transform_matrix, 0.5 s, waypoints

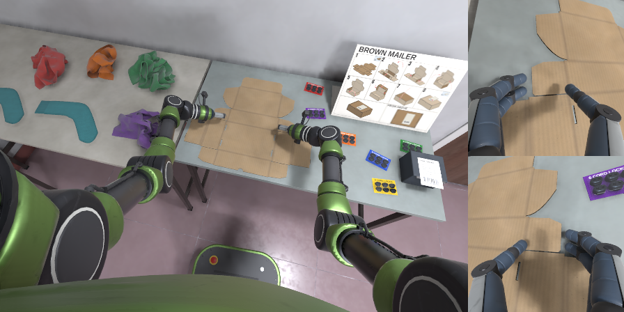R 702 -135 810, 64 20 -74, 9 -98 -18, 59, tips 0 -39 145, 12 38 147, -12 37 147. L 726 201 810, 60 -28 -74, -22 -96 18, 60, tips 0 39 145, 12 -38 146, -12 -38 146. Base. Camera 99 11 1642, 46 8 -89, 17 -99 0
right matrix: 0.764 0.088 0.639 0.702 -0.051 -0.979 0.195 -0.135 0.643 -0.182 -0.744 0.810; gripper: 0.059; thumb: 0.000 -0.039 0.145; index: 0.012 0.038 0.147; middle: -0.012 0.037 0.147
left matrix: 0.764 -0.224 0.605 0.726 -0.056 -0.957 -0.283 0.201 0.642 0.182 -0.744 0.810; gripper: 0.060; thumb: 0.000 0.039 0.145; index: 0.012 -0.038 0.146; middle: -0.012 -0.038 0.146
base: 0.000 0.000 0.000

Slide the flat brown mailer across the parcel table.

right matrix: 0.766 0.087 0.637 0.685 -0.056 -0.978 0.202 -0.139 0.641 -0.190 -0.744 0.808; gripper: 0.060; thumb: 0.000 -0.039 0.146; middle: -0.012 0.039 0.147
left matrix: 0.763 -0.224 0.606 0.710 -0.050 -0.956 -0.290 0.198 0.644 0.191 -0.740 0.809; index: 0.012 -0.039 0.146; middle: -0.012 -0.039 0.146
